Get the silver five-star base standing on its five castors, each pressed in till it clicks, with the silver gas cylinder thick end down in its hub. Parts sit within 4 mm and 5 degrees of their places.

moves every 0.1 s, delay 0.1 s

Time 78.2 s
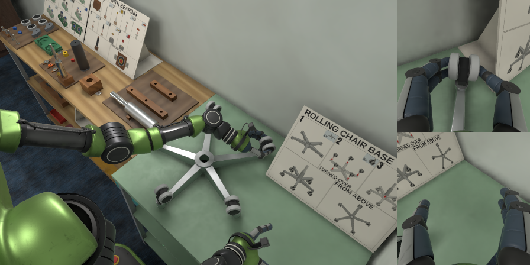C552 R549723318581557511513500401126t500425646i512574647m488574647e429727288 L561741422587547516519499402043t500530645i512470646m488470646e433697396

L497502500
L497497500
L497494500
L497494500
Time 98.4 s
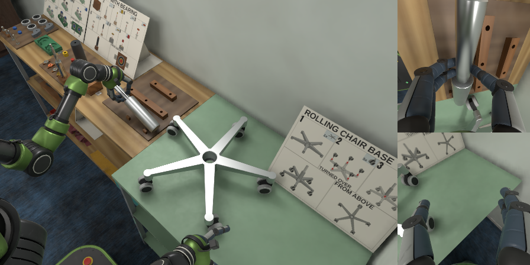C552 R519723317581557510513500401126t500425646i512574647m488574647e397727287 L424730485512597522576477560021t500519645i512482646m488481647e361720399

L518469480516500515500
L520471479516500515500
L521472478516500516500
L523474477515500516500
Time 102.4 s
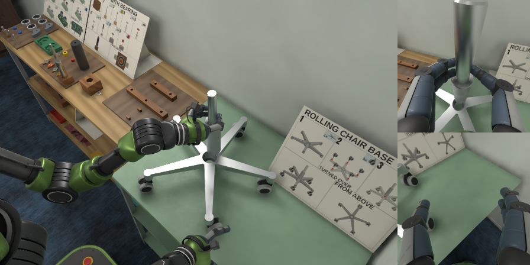C552 R519723317581557511513500401126t500425646i512574647m488574647e397727287 L509680407551534579584500446020t500519645i512483646m488481647e394710368

L488507489
L490508492
L494507496
L497508499
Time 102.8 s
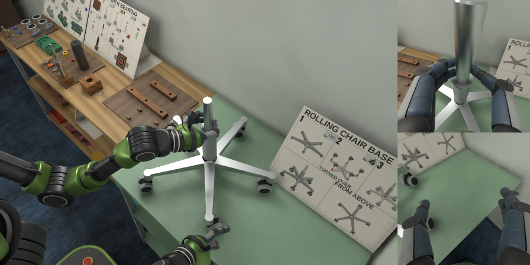C552 R519723317581557511513500401126t500425646i512574647m488574647e397727287 L506684404551534579584500446020t500519645i512482646m488481646e390713367

L498509500
L499509501
L499507501499500500500
L499505501
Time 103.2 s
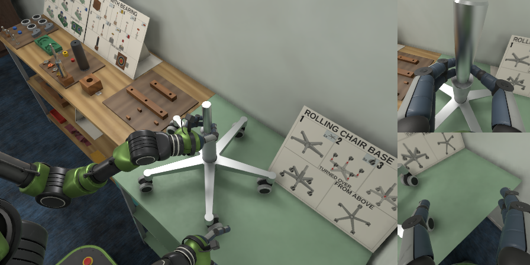C552 R519723317581557511513500401126t500425646i512574647m488574647e397727287 L506688404551534579584500446020t500519645i512483646m488481647e388714367

hold
hold
hold
L498497499
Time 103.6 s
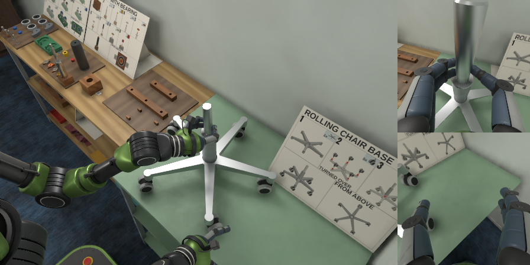C552 R519723317581557511513500401126t500425646i512574647m488574647e397727287 L506689404551535579584500446020t500519645i512483646m488481647e388714367

hold
hold
L497497499
Lt500476490i500520491m500523490
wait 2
L501503502499500502500
L503509504498500503500
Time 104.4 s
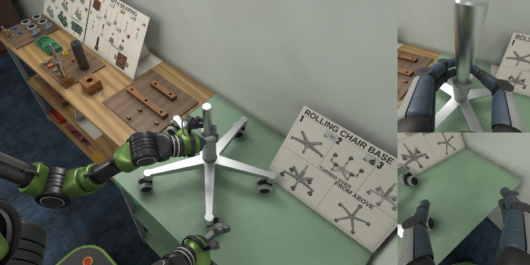C552 R519723317581557511513500401126t500425646i512574647m488574647e397727287 L506690404551536579584500446020t500519645i512483646m488481646e388714367

L504513505497500503500
L502514504498500502500
L500512502
L498510500
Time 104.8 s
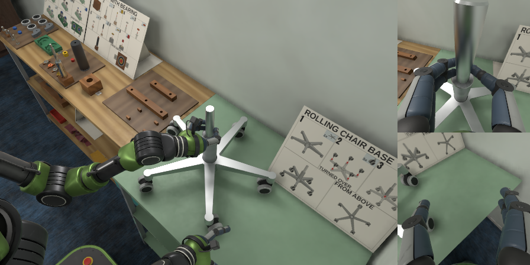C552 R519723317581557511513500401126t500425646i512574647m488574647e397727287 L508696406549540578584502446020t500519645i512483646m488481646e389714368

L498507499
L498505499
hold
hold
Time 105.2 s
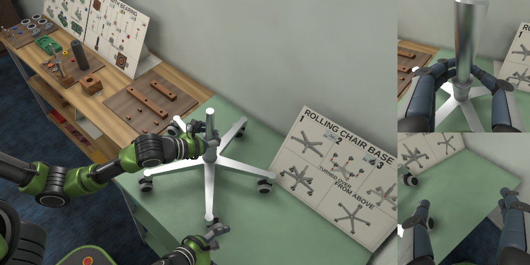C552 R519723317581557511513500401126t500425646i512574647m488574647e397727287 L507697406550539578584501446020t500519645i512483646m488481646e388714368

hold
L498504501t500481493i500515494m500518493
Lt500493498i500505498m500506498
L498503500t500501500i500499500m500499500
L498502500t500502500i500498500m500498500
Lt500503500i500497500m500497500
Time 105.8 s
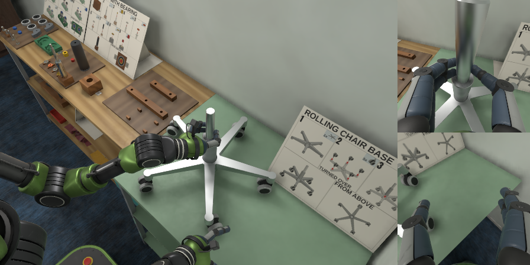C552 R519723317581557511513500401126t500425646i512574647m488574647e398727287 L508697406550539578584501446024t500521645i512482646m488480646e388714368

L498500499t500503500i500496500m500496500
L495499494t500512500i500487500m500488500
L491498487t500520500i500480500m500481500
L484498476t500517500
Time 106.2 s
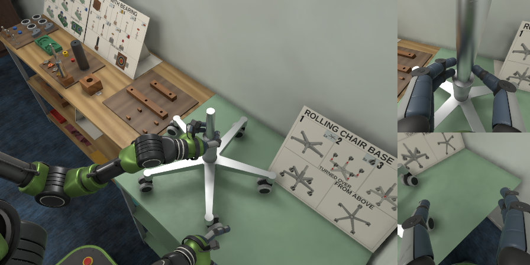C552 R519723317581557511513500401126t500425646i512574647m488574647e398727287 L507697405549539578584502446038t500529645i512474646m488473647e387715367

L478496467t500510500
L473495459i500495500
L470494455
L470494454
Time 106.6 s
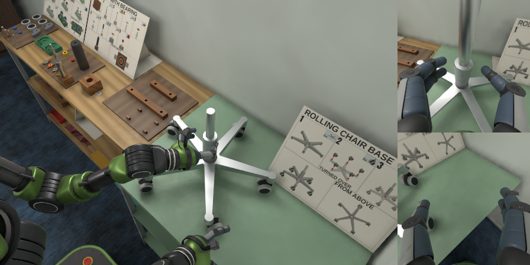C552 R519723317581557511513500401126t500425646i512574647m488574647e398727287 L499696393550539577584502445065t500542646i512460646m488460646e381718362

L472494457
L478496465
L484497475
L490499486
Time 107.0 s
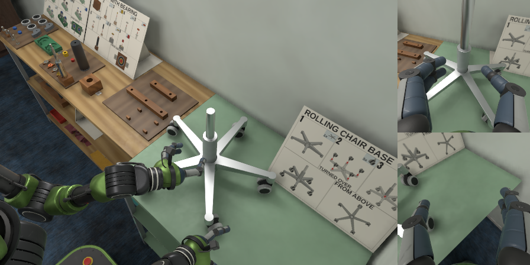C552 R519723317581557511513500401126t500425646i512574647m488574647e398727287 L490695379550539577584501445065t500542646i512460646m488459646e376720358

hold
hold
hold
hold
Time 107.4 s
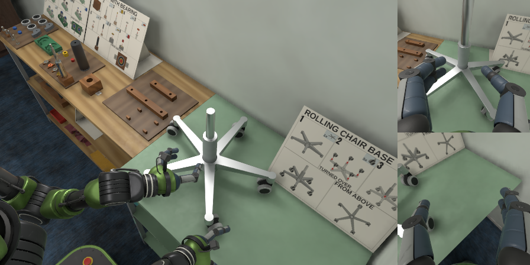C552 R519723317581557511513500401126t500425646i512574647m488574647e398727287 L489695376549539578584502446065t500542646i512460646m488459646e376720357

hold
hold
hold
hold
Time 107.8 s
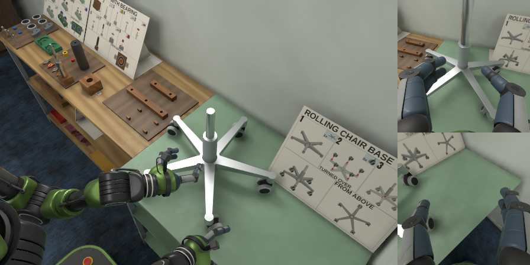C552 R519723317581557511513500401126t500425646i512574647m488574647e398727287 L489695376549539578584502446065t500542646i512460646m488459646e376720357

hold
L499499500
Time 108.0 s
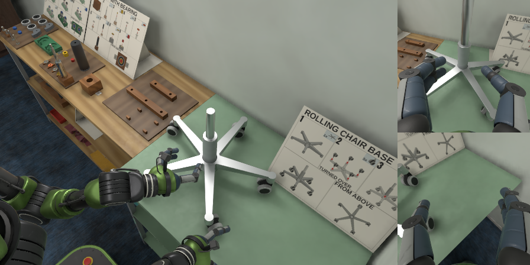C552 R519723317581557511513500401126t500425646i512574647m488574647e398727287 L489695376549539578584502446065t500542646i512460646m488459646e376720357

done
